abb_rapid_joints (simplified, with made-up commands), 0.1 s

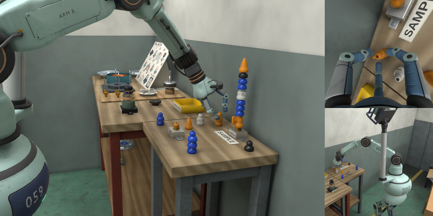R joints -51 56 68 128 -34 79, 506 518 853, 53 9 -84, -83 -15 -54, 37, tips 0 -26 147, 23 14 147, -23 13 147. Torso joints 268. Base. Camera 383 -503 1162, -9 96 -28, 100 9 1
MoveAbsJ [-50.9,56.4,68.4,127.9,-34.5,79.2], v10, fine, tool0;
g_MoveTo 36.9;
Set_thumb [0.0,-25.5,146.9];
Set_index [23.4,13.6,146.9];
Set_middle [-23.3,13.3,146.9];
Set_torso [268.2];
Set_base [0.0,0.0,0.0];

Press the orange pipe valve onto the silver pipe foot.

MoveAbsJ [-50.6,57.6,67.8,127.2,-33.9,79.9], v80, fine, tool0;
g_MoveTo 26.7;
Set_thumb [0.0,-19.5,146.9];
Set_index [18.4,10.6,146.9];
Set_middle [-18.3,10.3,146.9];
